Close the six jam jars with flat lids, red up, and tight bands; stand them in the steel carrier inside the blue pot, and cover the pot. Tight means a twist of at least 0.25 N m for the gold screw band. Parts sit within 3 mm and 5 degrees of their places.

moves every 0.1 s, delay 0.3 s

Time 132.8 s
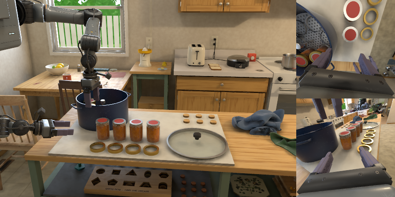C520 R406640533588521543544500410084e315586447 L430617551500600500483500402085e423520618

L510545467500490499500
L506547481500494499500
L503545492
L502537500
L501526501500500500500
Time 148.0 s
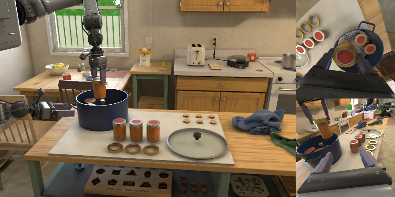C520 R409615530583521551552500415084e320575431 L434595580501600499431501572073e414489642

L494499557501483500500e458519545
L495499550500486500500e463514532
R501499500500501500500 L496500539500489500500
L498504524500493500500
L499507511500497500500
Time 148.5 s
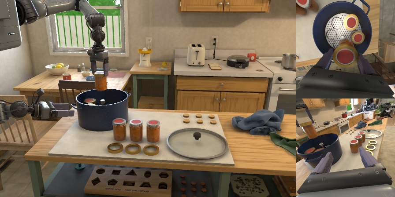C520 R409615530583521551552500415084e320576431 L429595613500600500411500546073e393499670

L500505503
L501502500
hold
hold
hold
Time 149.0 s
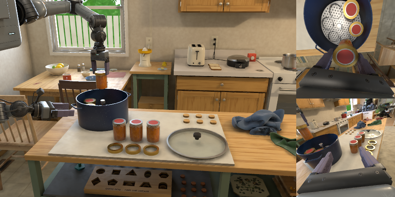C520 R409615530584521550551500414084e320576431 L428598625500600500406500535073e384503677

L501502500
L502508500
L501521500
L501533500e508515496
L500542500e510522495
Re501500500 L500546500e511521493
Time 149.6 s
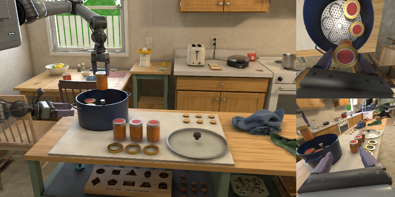C520 R409615530584521550551500414084e320576431 L429601625500600500406500535073e386504676

L500546500e512519490
L500543500e514516488
L500534500
L500523501501500500500
L500514501
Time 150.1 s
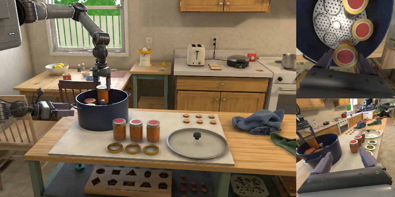C520 R409615530584521550551500414084e320576431 L429623625500600500406500535073e390513673

L501509500
L501505500
L500502500
hold
hold
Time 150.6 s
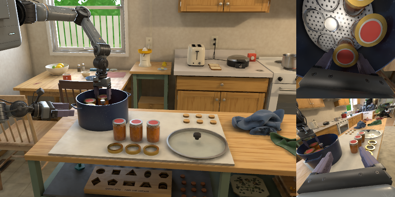C520 R409615530584521550551500414084e320576431 L429637625500600501406500535073e395518669

L500501500500500500510
L500501500500500500505
hold
hold
hold
hold
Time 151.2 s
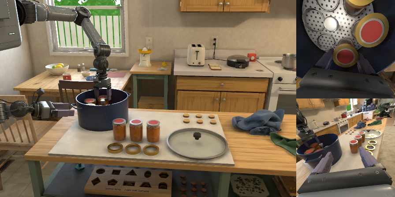C520 R409615530584521550551500414084e320576431 L429637625500600500406500535073e395518669

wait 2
L500497500
L500492500
L500481500
L500469500
L500460501
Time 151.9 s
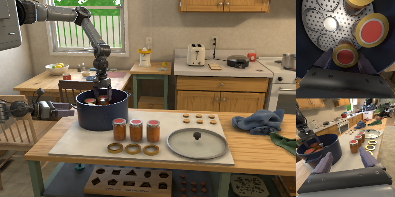C520 R409615530584521550551500414084e320576431 L429637625500600500406500535078e395518669

L500457500
L500461500
L500469500
L500481500
L500490500
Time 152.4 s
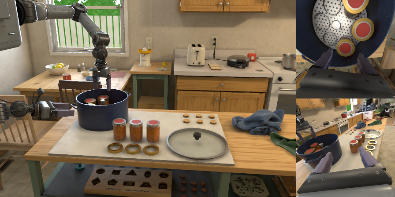C520 R409615530584521550551500414084e320576431 L429617625501600500406500535078e388511675

hold
hold
hold
B503498502
B511493509
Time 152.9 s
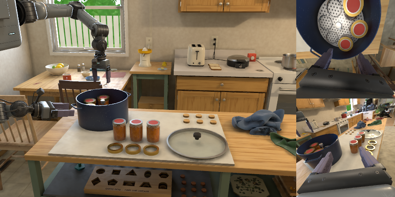C520 R409615530584521550551500414084e320576431 L429610625500600500406500535078e386510676

B522486518
B534480527
B543475533
B549471538
B551469540
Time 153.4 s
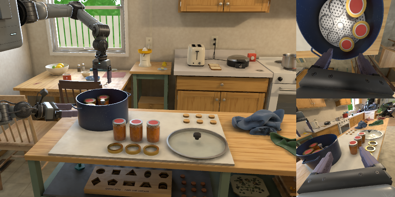C520 R415615529582521553554500416084e327576428 L431610624500600500405500532078e386510674

B550470540
B547472537
B541476532
B532481526
B521487517
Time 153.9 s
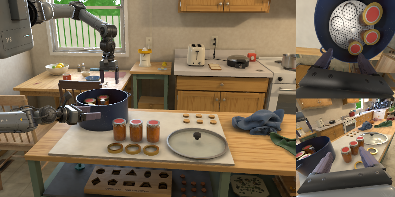C520 R441615522573521565566500425084e368576410 L442610619500600500402500517078e391510662

B509494508
hold
hold
hold
hold
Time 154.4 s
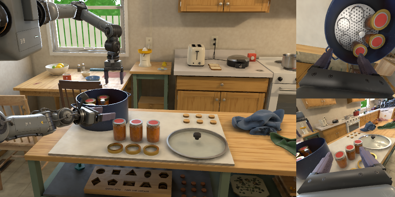C520 R453615521568521570572500430084e392576403 L448610617500600500401500510078e394510656

hold
R498503501500501500500 L500500496500498500507
R495507503500502500500 L501500489500494500500
R489515508500505500500 L503500474500486500500
R483524512500509500500 L506500459500478500500
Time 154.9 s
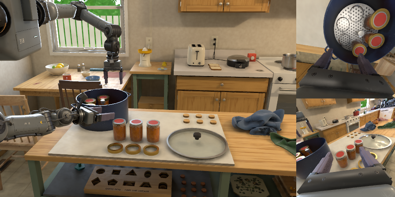C520 R453615521569521570571500430084e392576403 L447610618500600500400500510078e393510656

R477530515500512500500 L506500449500472500500
R475534516500515500500 L506500443500469500500
R475534516500515500500 L506500441500468500500e547500470
R476532515499513500500 L507500441500467500500
R481525511499510500500 L508500441500467500500
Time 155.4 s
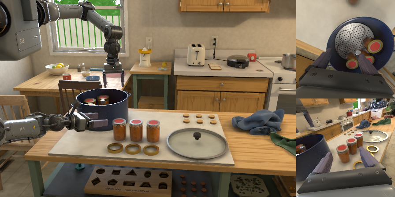C520 R444627527579521558560500420084e383585414 L450610597500600501404500473085e406510651

R487517508500506500500 L507500441499467500500
R494509504500503501500 L507501440499467499500e538501453
R498503501 L507504441500468500500e536497449
L508513442500468500500
L507523444500469500500
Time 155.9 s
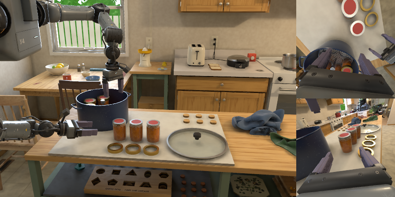C520 R434641533588520543544500410084e368594437 L454610565500600500438500422085e431513631

L506532447500471499500
L506539451499473499500
L505544458499477499500
L504546467500481500500
L502547480500488500500
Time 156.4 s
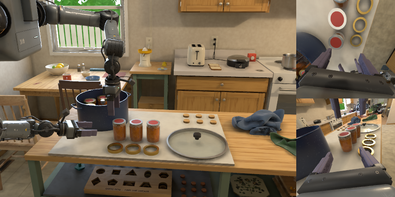C520 R433641533588521542543500410084e367594438 L458622534500600500491500400085e447521602

L501545492500495499500
L501536500
L501525502
L501513502
hold
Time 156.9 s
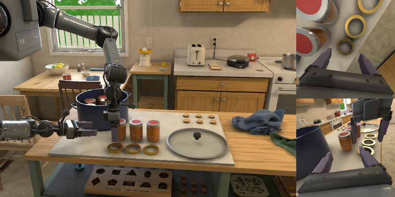C520 R433641533588521542543500410084e367594438 L460647521499600501516501401085e446539583

hold
L500500500
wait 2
L500505500
L499510501
L498516501
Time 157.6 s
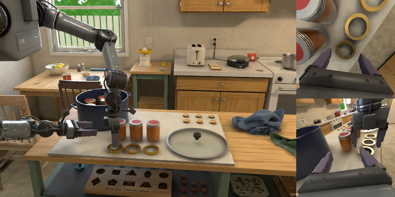C520 R433641533588521542543500410084e367594438 L460651521500600500516500401085e445543582

L499519500
L500516500
L500511500499500500478
L501506500
L501504500
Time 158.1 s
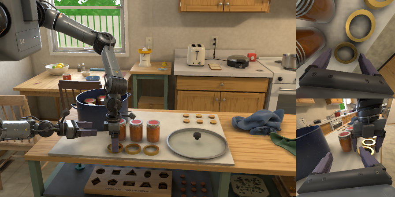C520 R433641533588521542543500410084e367594438 L459659521500600500516500401085e444547580

hold
hold
L499500500500500500460
L500500500500500500490
L500500500500500500490
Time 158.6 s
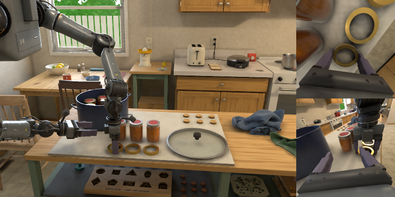C520 R433641533588521542543500410084e367594438 L460662521500600499516499401073e443549579

L500500500500500500490
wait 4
L500496500
L500491500500499500500
L501479501500496500500
L500467503500490500500
R503501502 L500458507501477500500
R506502503 L500455511501465501500
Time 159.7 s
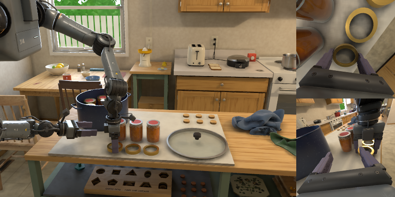C520 R433641533588521542543500410084e367594438 L459660521500600499516499401073e443548580

R515503507 L500457513500456501500e501486523
R525506512 L500464514500450500500e505476518
R531507515500500499500 L500476515500449500500e505477514
R532508515 L500488514500449501500e502485512
R526506512 L499496514500448501500e498496512
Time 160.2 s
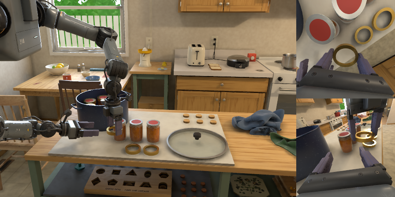C520 R438642536588521542543500410084e370594442 L459636526500600499570499429073e445537593

R518504508 L499499514500448501500e497498513
R509503504 L499501514500449500500e497498513
R503501502 L500500514500449500500e495503514
L499500514500448500500e495502514
L499500514500449500500e496498513
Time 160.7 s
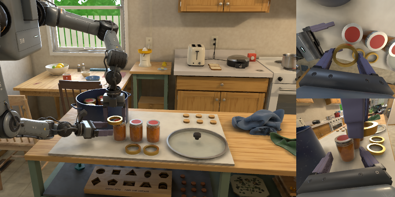C520 R452645542588520542543500410084e376594450 L459631533500600500600500509073e445533599

R500500500 L500500514500449500500e494502513
L500500514500451501500e492507514
L499501512500458501500e492508512
L499501509500467500500e494506509
L500503505500479499500
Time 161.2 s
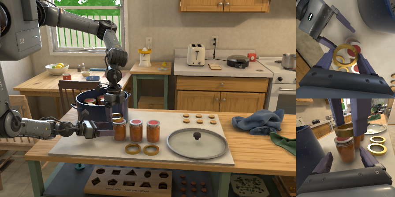C520 R452646542588520542543500410084e377595450 L459631541500600500547500588073e442534606

L500506502500490500500
hold
L500502500
hold
hold
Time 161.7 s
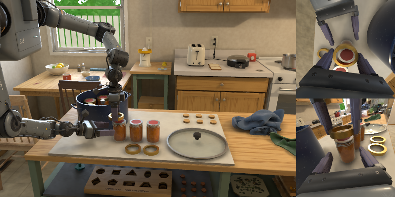C520 R452646542588520542543500410084e377595450 L459632545500600500496500600073e439537611

hold
R504501501
R508502503
R516503507
R521505510
R521505510
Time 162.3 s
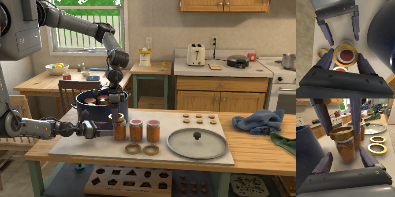C520 R453646543588520542543500410084e377595451 L458633545500600500496500600073e439537611

R517504508500500501500
R512503506
R509501504500500500473
R505501502
R502501501
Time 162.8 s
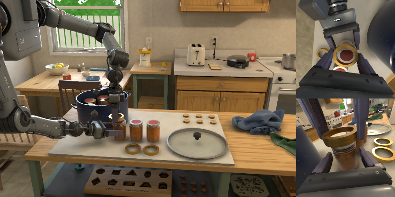C520 R463648547588521542543500410084e382594458 L459633545500600500496500600073e439537611

hold
hold
R500500500500500500490
R500500500500500500490
R500500500500500500490
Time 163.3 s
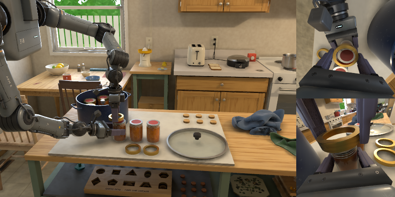C520 R465649548588521542543500410069e384594460 L459633545500600500496500600073e439537611

R498500499
R496500498
R493500496
R491500496
R493500497
hold
R499500499
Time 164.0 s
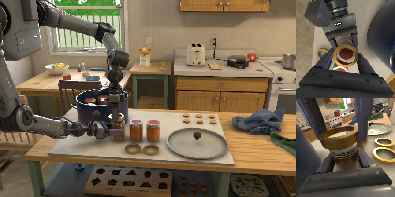C520 R463649547588521542543500410068e383594459 L459633545500600500496500600073e439537611

hold
hold
L500506500
L500512501
L500513501
L500511500500499499500
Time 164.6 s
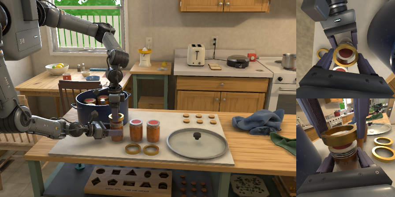C520 R462649547588521542543500410068e382594458 L459633545500600500496500600073e439537611

L500508500
L500504500
L500502501
hold
hold
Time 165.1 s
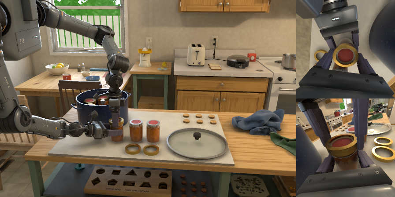C520 R462649547588521542543500410068e382594458 L459638545500600500495500600072e438541610

L500502501500504500500
R500500500500499500500 L500502501500511500500
R500500500500497500500 L501502501500524500500
R499500500500494500500 L501502501500537500500e505490497
R499500501500493500500 L500503501500547500500
R498500501500493500500 L500503501500553500500
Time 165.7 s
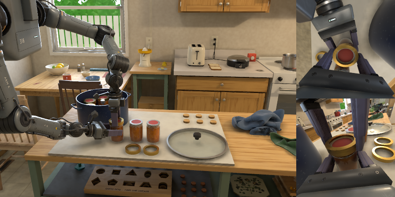C520 R462649547588521543544500410068e382594457 L459638545500600500508500600072e439540610

R498500501500492500500 L499503501500555500500e507487495
R498500501500492500500 L500503501500555500500
R498500501500492500500 L500503500500555500500
R498500501500492500500 L499503501500555500500e507485492
R498500501500492500500 L499503501500555500500
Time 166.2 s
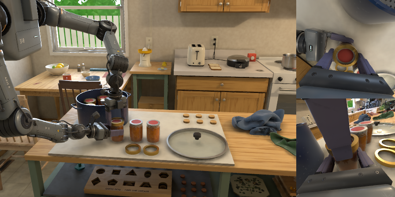C520 R462649547581521555556500417068e386593450 L459639545500600500585500553072e442534608

R498500501500492500500 L499503500500555500500
R498500501500492500500 L499503500500555500500
R498500501500492500500 L499502500500555500500
R498500501500492500500 L499502500500555499500e503494494
R498500501500492500500 L499502500500555499500e501499497
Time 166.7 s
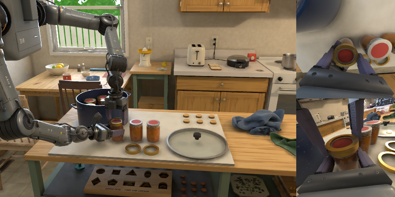C520 R462649548573521565567500426068e391592444 L459639545500600500589500454072e445526604

R499500501500492500500 L500502500500555500500e501500497
R499500500500492500500 L500502499500555500500e500502499
R499500501500492500500 L500502500500555500500e500502499
R499500502500492500500 L500502500500555500500e500501499
R499500502500492500500 L499502501500555500500e500502499
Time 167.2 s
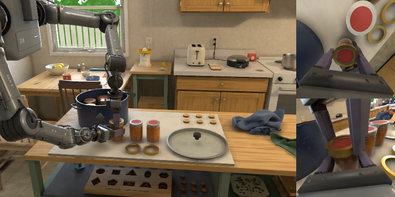C520 R461649548562521576577500437068e396590439 L459639545500600500505500400072e447523601

R499500501500492500500 L499502500500555500500e501500497
R499500501500492500500 L499502500500555500500e500501500
R499500501500492500500 L499502500500555500500e500500500
R499500501500492500500 L499502500500555500500e500501499
R499500500500492500500 L499502500500555500500e500501499
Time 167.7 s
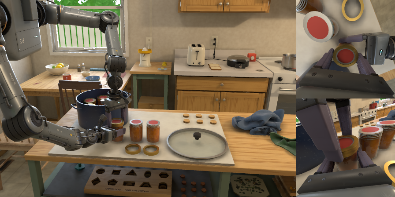C520 R461649548549521585587500450068e403587435 L459640545500600500411500455072e447523601

R499500500500493501500 L500502500500554500500e500500500
R500500500500493501500 L500502500500553500500
R499500500500493500500 L500502501500548500500
R499500501500495500500 L499502501500540500500
R499500501500497501500 L499502502500526500500
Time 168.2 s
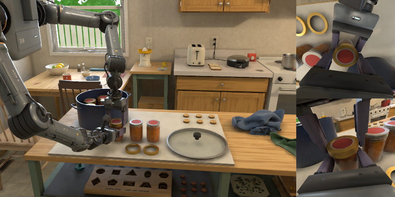C520 R460649548538521590592500462068e408584434 L459640545500600500411500545072e447523601

R499500501500497501500 L498502501500515500500
hold
R499500501 L499501500
hold
hold
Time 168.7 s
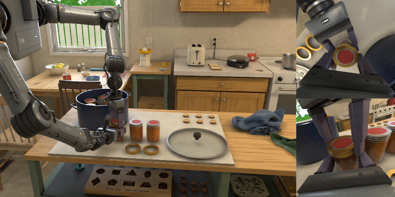C520 R460649548533521592594500466068e410583433 L459640545500600500443501582073e448519598

R499500501500497500513
hold
hold
hold
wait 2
R499500498 L500499500
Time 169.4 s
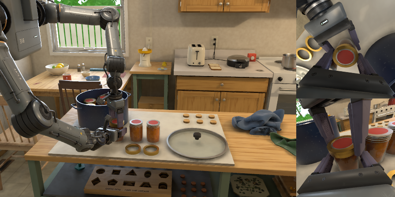C520 R460649549531521593595500468081e411582434 L459640545500600500445500584073e449519598

R498499495 L500496500
R495497488500501500500 L500486500
R491493479500502500500 L501472500
R485490472500508500500 L501461500
R479486470500518500500 L500453499
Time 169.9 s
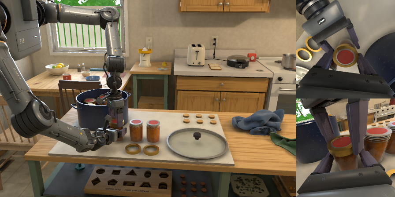C520 R459648547531521593595500469081e411582432 L458639546500600500445500584073e449518598

R478485475501529500503 L499451501
R484486481501539500500 L498451503501498500500
R491491486500541500500 L494452511501490500500
R497496490500535500500 L488454521500479500500
R501499494500524500500 L481461532500467500500e476477541
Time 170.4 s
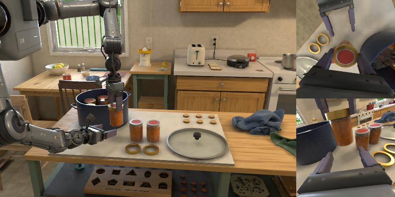C520 R450642533560521577579500439081e397583418 L458616546500600500445500583073e447504603

R501500497500513500500 L475472541500457500500e470486547
L471483546500452500500e465496551
L471492547500450500500e462503549
R501500500500501499500 L474498543500455500500e462507542
L478500536500463501500e465508534
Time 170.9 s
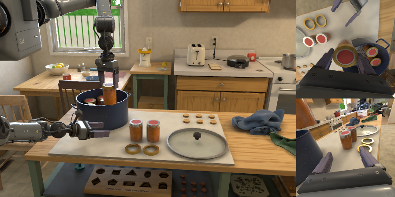C520 R449640529588522543544501410084e375593433 L448596562500600500408500540073e436491621

L484502524500474501500e475507523
L492506513500486500500e488506510
L497507505500494500500
L500503501
L500500500
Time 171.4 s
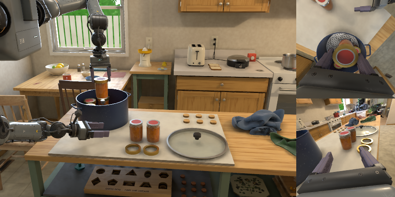C520 R449640528588521542543500410084e375593434 L436596581500600500404500472073e417494643

hold
L500499500
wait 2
L501503501
L501509501e501511501
L500521501e504521499
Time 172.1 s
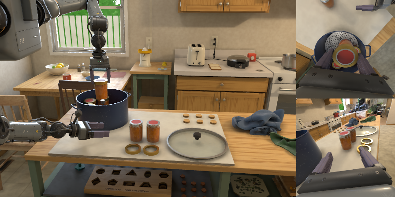C520 R449640528588521542543500410084e375593434 L436598581500600500405500469073e416496644

L500533500e507527497
L500542500e507533498
L500546500
L500546500
L500543500e505528493
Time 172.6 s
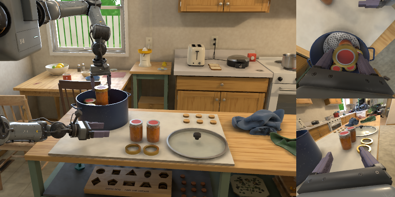C520 R449640528588521542543500410084e375593434 L436610581500600500405500469073e418504643

L500533500e500527496
L500523501
L501515501
L501509500
L500505499
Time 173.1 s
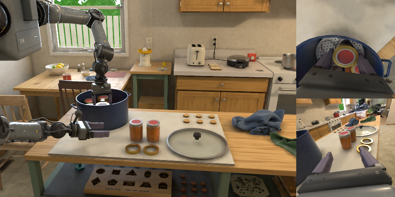C520 R449640528588521542543500410084e375593434 L435634581500600500405500469073e420522640

L500502500
hold
hold
L500503500500500500510
L500503500500500500505
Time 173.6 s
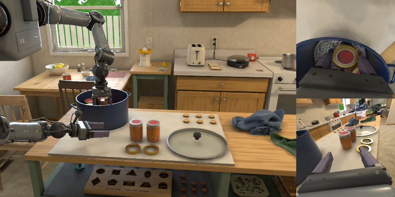C520 R449640528588521542543500410084e375593434 L436637581500600500405500469073e421524640

hold
hold
hold
L500500501
hold
hold
